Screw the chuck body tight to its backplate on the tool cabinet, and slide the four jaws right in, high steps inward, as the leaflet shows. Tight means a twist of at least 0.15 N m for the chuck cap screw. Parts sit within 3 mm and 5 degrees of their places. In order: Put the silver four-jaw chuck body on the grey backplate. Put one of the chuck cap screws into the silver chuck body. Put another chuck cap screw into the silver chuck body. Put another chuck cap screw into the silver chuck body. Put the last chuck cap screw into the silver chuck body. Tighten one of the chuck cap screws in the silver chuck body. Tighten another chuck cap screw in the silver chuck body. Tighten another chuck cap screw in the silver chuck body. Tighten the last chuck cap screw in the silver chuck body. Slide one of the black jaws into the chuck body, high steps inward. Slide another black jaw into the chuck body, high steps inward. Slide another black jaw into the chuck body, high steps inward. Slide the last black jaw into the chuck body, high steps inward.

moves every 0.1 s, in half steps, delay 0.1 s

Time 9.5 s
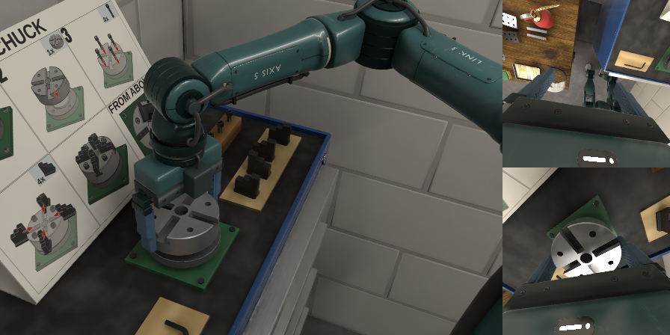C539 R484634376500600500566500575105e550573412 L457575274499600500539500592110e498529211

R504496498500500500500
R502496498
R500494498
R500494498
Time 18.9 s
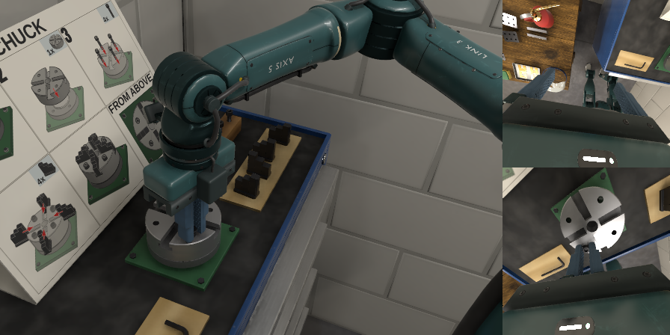C539 R488628367500600500571500571012e549568410 L457575274499600500539500592110e498530211

R500502498498608500500
R500502498498608500500
R500502498498610500500e500490498
R500502498500610500500
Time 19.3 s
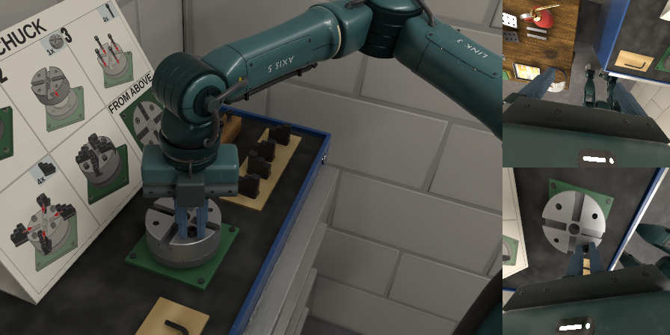C539 R488628367500600501600500499012e549568410 L457575274499600500539500592110e498530211

R498502498500608500500
R498502498498608500500
R498502498498608500500
R498502498498610500500e500492498
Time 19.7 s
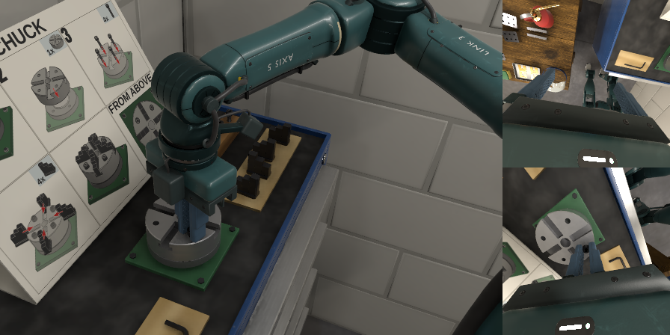C539 R488628367500600501568500427012e549566410 L457575274499600500539500592110e498529211

R498502498500608500500
R498502500500608500500
R498502500500608502500
R498502500500610502500e502488498
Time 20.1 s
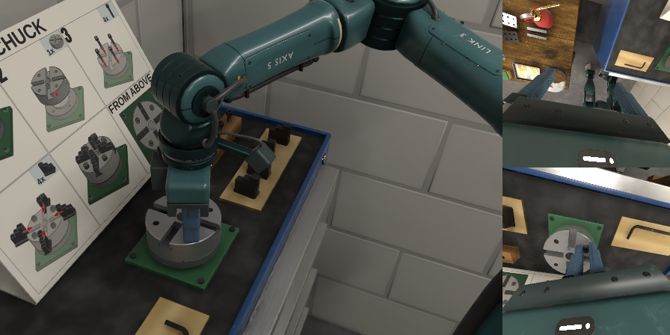C539 R488628367500600500494500400012e549564409 L457575274499600500539500592110e498530211

R498502500498610500500
R498502500498608500500
R498502500500610500500
R498502500500608500500e500486496
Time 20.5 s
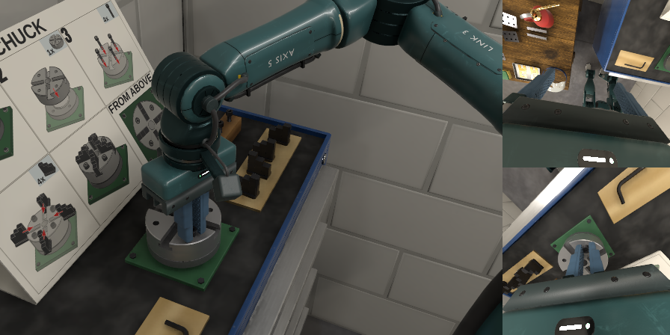C539 R488628367500600500424500435012e549562409 L457575274499600500539500592110e498530211

R500502500500608500500
R500502500500610500500
R500502500500610500500
R500502500500600500515
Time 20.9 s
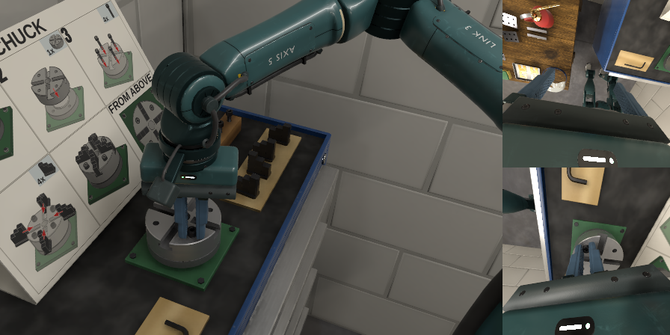C539 R488628367500600500401500511012e549560408 L457575274499600500539500592110e498529211

R500502500500562500510
R500500500500524500500
hold
hold
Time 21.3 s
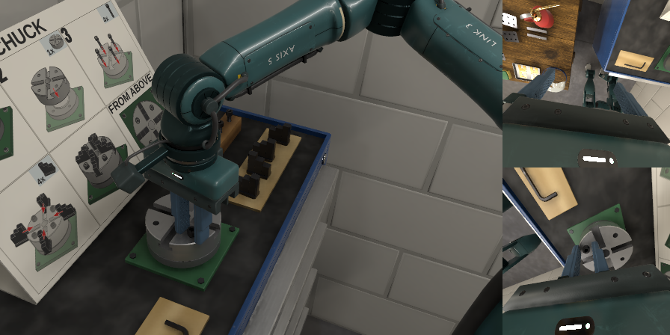C539 R488628367500600501417500556022e549558408 L457575274499600500539500592110e498530211

R498500500
hold
hold
hold
R502482502500496500500
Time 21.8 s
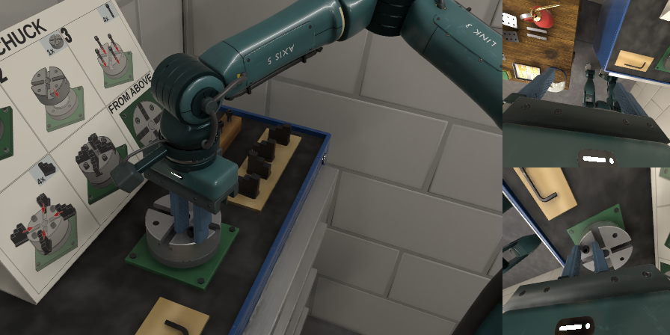C539 R488628367500600501417500556022e549558408 L457575274499600500539500592110e498530211

R501464508500488500500
R500470524500464500500
R502490540500438500505e520500514
R501500554500418500500
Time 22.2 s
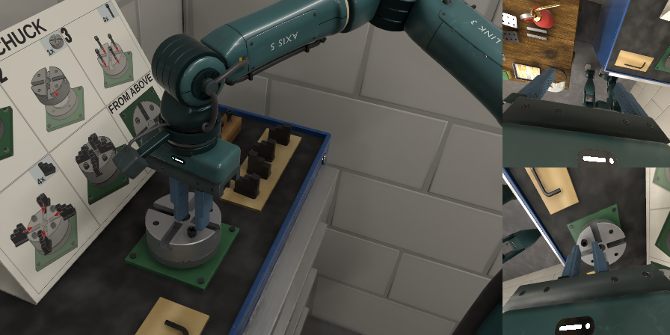C539 R488623369500600501410500544022e551557409 L457575274499600500539500592110e498530211

R500502562500404500500
R501502566500398500500
R503502566500398500500
R502502564500398502500
